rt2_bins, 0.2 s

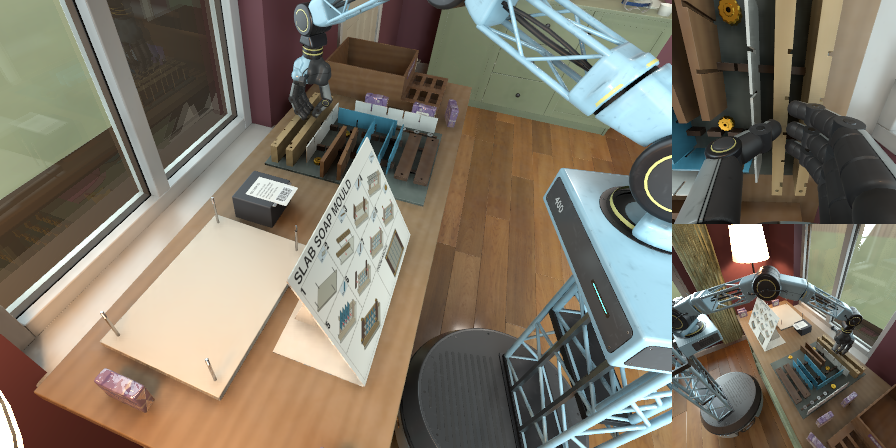R 729 -608 99, 1 0 -100, 98 -20 2, 5, tips 0 -16 176, 30 13 178, 0 13 178, -30 13 178. Base. Camera 549 500 726, 4 -70 -72, -99 -12 6

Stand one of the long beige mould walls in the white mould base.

0 128 127 125 128 129 127 245 128 128 128 128 128 128 128 128 128 128 128 128 128 128 128
